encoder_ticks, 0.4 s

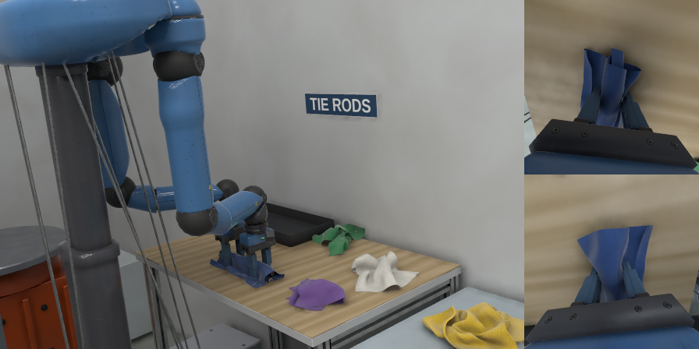R joints -29 -6 95 0 -89 -60, 357 -66 877, 0 0 -100, -100 2 0, 39. L joints -27 -6 95 0 -89 -65, 360 73 878, 0 0 -100, 100 -2 0, 39. Torso joints 845. Base. Camera -632 -1452 1544, 58 78 -22, 79 -61 -9
1723,1979,3126,2045,1039,1360,39,1743,1977,3129,2051,1038,1314,39,845,0,0,2048

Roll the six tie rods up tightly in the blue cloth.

1717,1973,3131,2045,1040,1366,35,1739,1971,3133,2051,1041,1318,35,845,0,0,2048
